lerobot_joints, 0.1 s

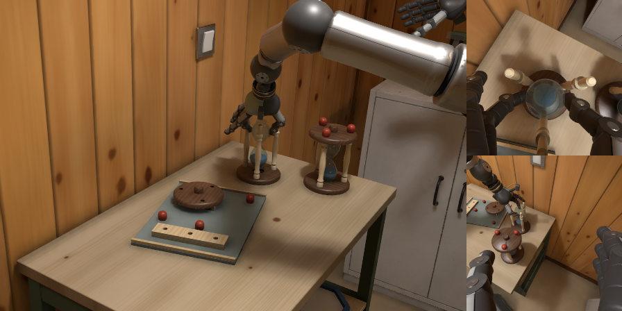R joints 98 78 -55 139 -66 6 -155, 489 -197 1271, 67 50 -55, 66 -73 15, 126, tips 0 -75 145, 23 74 147, 0 74 147, -23 74 147. L joints 109 33 -125 84 -36 14 -173, 702 141 984, 33 -36 -87, -78 -62 -4, 43, tips 0 32 145, 23 -78 145, 0 -28 146, -23 -87 141. Torso joints 755. Base. Camera -293 1260 1558, 64 -65 -40, -70 -71 5
{"right_j1.pos": 98.1, "right_j2.pos": 78.3, "right_j3.pos": -54.6, "right_j4.pos": 139.5, "right_j5.pos": -66.2, "right_j6.pos": 5.6, "right_j7.pos": -154.8, "right_grip.pos": 100, "right_thumb_x.pos": 0.0, "right_thumb_y.pos": -75.3, "right_thumb_z.pos": 145.1, "right_index_x.pos": 23.0, "right_index_y.pos": 73.6, "right_index_z.pos": 146.7, "right_middle_x.pos": 0.0, "right_middle_y.pos": 73.6, "right_middle_z.pos": 146.7, "right_ring_x.pos": -23.0, "right_ring_y.pos": 73.6, "right_ring_z.pos": 146.7, "left_j1.pos": 108.5, "left_j2.pos": 32.5, "left_j3.pos": -125.4, "left_j4.pos": 84.3, "left_j5.pos": -36.0, "left_j6.pos": 13.7, "left_j7.pos": -172.9, "left_grip.pos": 34, "left_thumb_x.pos": 0.0, "left_thumb_y.pos": 32.5, "left_thumb_z.pos": 144.7, "left_index_x.pos": 23.0, "left_index_y.pos": -78.2, "left_index_z.pos": 145.2, "left_middle_x.pos": 0.0, "left_middle_y.pos": -27.9, "left_middle_z.pos": 146.2, "left_ring_x.pos": -23.0, "left_ring_y.pos": -87.5, "left_ring_z.pos": 141.1, "t1.pos": 755.4, "forward.pos": 0.0, "left.pos": 0.0, "turn_left.pos": 0.0}

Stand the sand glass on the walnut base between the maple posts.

{"right_j1.pos": 98.1, "right_j2.pos": 78.3, "right_j3.pos": -54.6, "right_j4.pos": 139.5, "right_j5.pos": -66.2, "right_j6.pos": 5.6, "right_j7.pos": -154.8, "right_grip.pos": 100, "right_thumb_x.pos": 0.0, "right_thumb_y.pos": -75.3, "right_thumb_z.pos": 145.1, "right_index_x.pos": 23.0, "right_index_y.pos": 73.6, "right_index_z.pos": 146.7, "right_middle_x.pos": 0.0, "right_middle_y.pos": 73.6, "right_middle_z.pos": 146.7, "right_ring_x.pos": -23.0, "right_ring_y.pos": 73.6, "right_ring_z.pos": 146.7, "left_j1.pos": 108.6, "left_j2.pos": 32.6, "left_j3.pos": -125.4, "left_j4.pos": 84.4, "left_j5.pos": -36.1, "left_j6.pos": 13.7, "left_j7.pos": -172.9, "left_grip.pos": 22, "left_thumb_x.pos": 0.0, "left_thumb_y.pos": 18.9, "left_thumb_z.pos": 141.7, "left_index_x.pos": 23.0, "left_index_y.pos": -77.9, "left_index_z.pos": 145.3, "left_middle_x.pos": 0.0, "left_middle_y.pos": -8.2, "left_middle_z.pos": 140.2, "left_ring_x.pos": -23.0, "left_ring_y.pos": -88.7, "left_ring_z.pos": 140.6, "t1.pos": 755.5, "forward.pos": 0.0, "left.pos": -0.1, "turn_left.pos": 0.0}
